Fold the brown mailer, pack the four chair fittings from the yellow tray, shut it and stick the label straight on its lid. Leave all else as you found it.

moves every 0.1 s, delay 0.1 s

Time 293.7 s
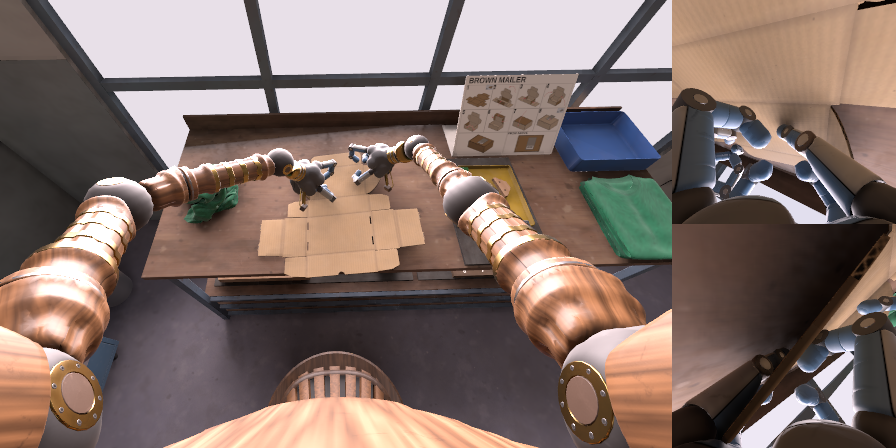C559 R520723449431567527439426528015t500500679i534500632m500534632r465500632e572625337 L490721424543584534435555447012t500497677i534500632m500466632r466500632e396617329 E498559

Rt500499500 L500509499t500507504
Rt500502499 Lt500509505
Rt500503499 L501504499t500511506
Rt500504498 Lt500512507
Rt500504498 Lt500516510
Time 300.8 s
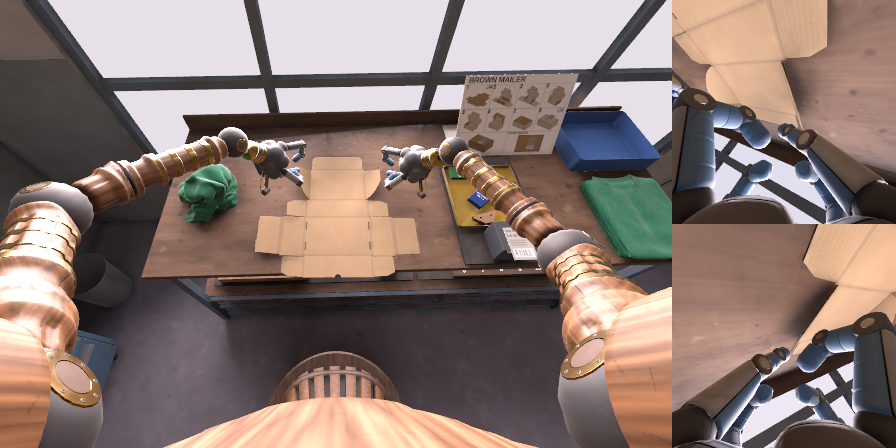C559 R553712434448576539435435540015t500499679i534500632m500534632r465500632e618634309 L460700428551578536435562456015t500500679i534500632m500466632r466500632e373610318 E498559

R505498498500502504500 L465517510503500496500
R505498498500501504500 L474527513503499495500
R506498498500501504500t500499500 L483535514503498495500e525531498
R505499498500501503500 L491530510503498497500
L497514504
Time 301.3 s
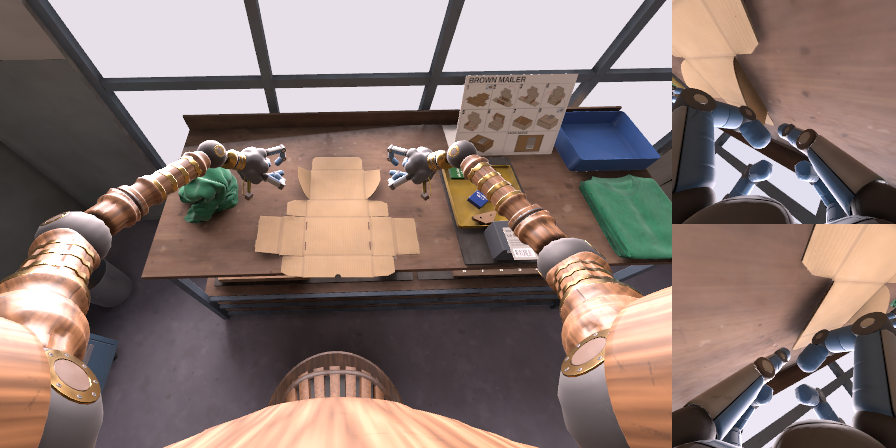C559 R556711434444572540441431542015t500500679i534500632m500534632r465500632e619637306 L448714435557572540442569458015t500500679i534500632m500466632r466500632e379624313 E498559

hold
Rt500501500
hold
hold
Rt500499500
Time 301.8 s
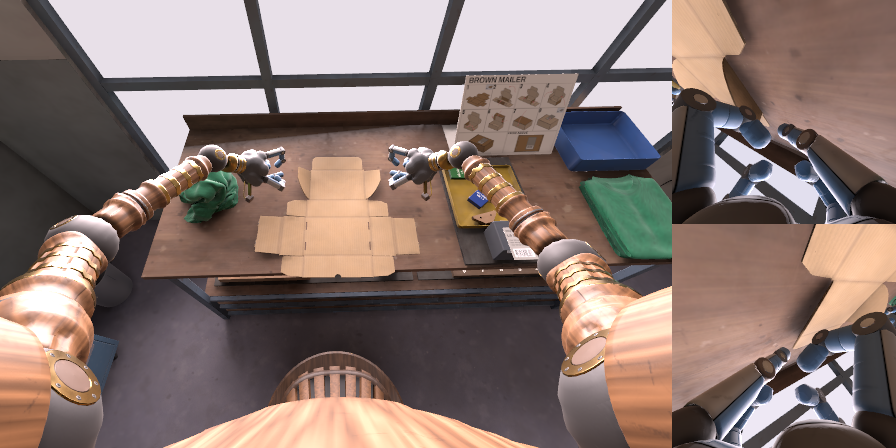C559 R556711434444572540441431542014t500500679i534500632m500534632r465500632e619637306 L448715436556572541442569458015t500500679i534500632m500466632r466500632e380625314 E498559

Rt500500499 L499500499
Rt500499500
hold
hold
Rt500501500 L508486500499500502500
L516474501497500504500
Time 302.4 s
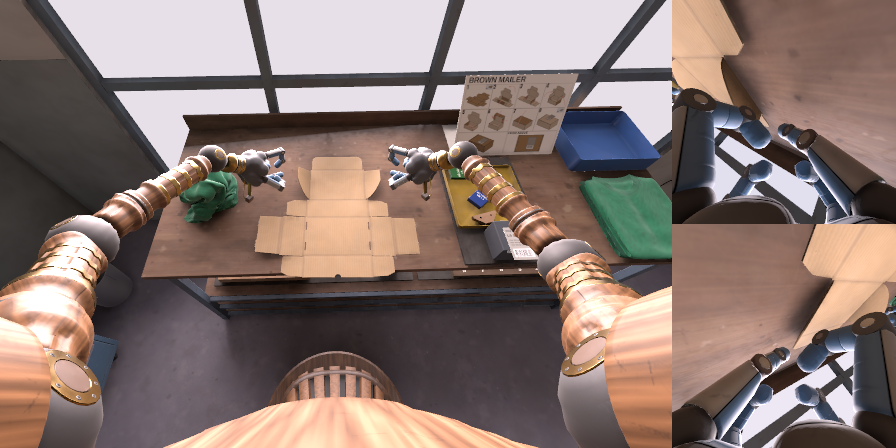C559 R556711434444572540441431542015t500499679i534500632m500534632r465500632e619637306 L448715435556572540441569458015t500500679i534500632m500466632r466500632e379623314 E498559

L523474502497500505500e502473522
L529481501497500504500e509477523
L533488501497500503500e516484522
L531496501498500502500e519492519
L519505499
